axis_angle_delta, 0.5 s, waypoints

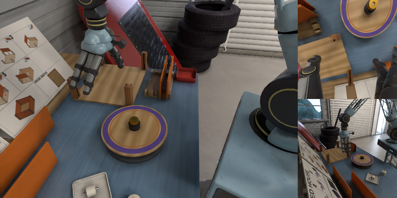R 638 16 994, 0 0 -100, 1 100 0, 152, tips 0 -92 176, 30 125 157, 0 90 178, -30 125 157. Camera 188 466 1383, 39 -67 -64, -86 -51 0

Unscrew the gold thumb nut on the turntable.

position: -2.6 1.2 0.7; rotation: 0.00 0.00 -1.00 40.2; gripper: 12.4; thumb: 0.0 1.7 0.0; index: 0.0 0.0 0.0; middle: 0.0 -1.9 0.0; ring: 0.0 0.0 0.0
